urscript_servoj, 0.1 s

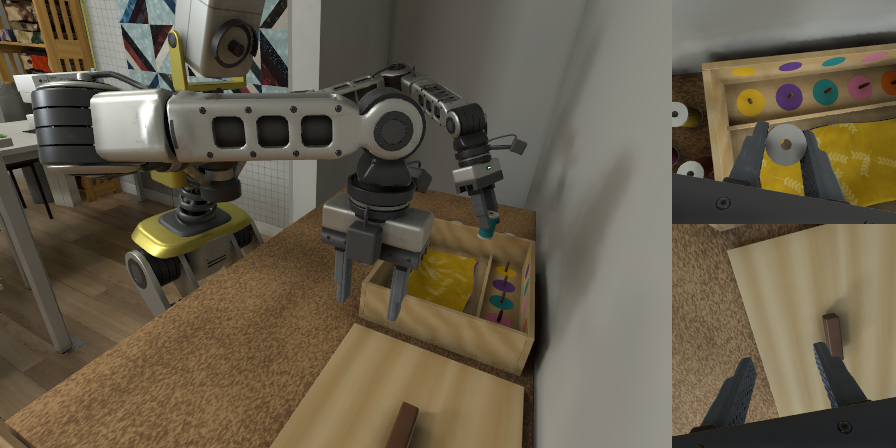R joints 110 27 -103 67 -72 93 -61, 545 -172 967, 0 0 -100, 98 17 0, 55. L joints 119 47 -122 91 95 -55 32, 578 252 931, 46 -9 -88, -19 -98 0, 30. Torso joints 312. Base. Camera 714 -485 1241, -52 73 -44, 80 60 5
servoj([1.9144, 0.4646, -1.8004, 1.1705, -1.2601, 1.6259, -1.0661]) # right
rq_move(128) # right
servoj([2.0708, 0.8177, -2.1304, 1.5926, 1.6545, -0.9659, 0.5612]) # left
rq_move(186) # left
set_torso([0.312])
set_base([0.000, 0.000, 0.0000])

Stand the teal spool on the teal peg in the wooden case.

servoj([1.9151, 0.4639, -1.7999, 1.1691, -1.2592, 1.6273, -1.0667]) # right
servoj([2.0567, 0.6775, -2.1546, 1.5065, 1.6542, -0.9568, 0.7124]) # left
rq_move(199) # left
set_base([0.000, 0.000, 0.0001])
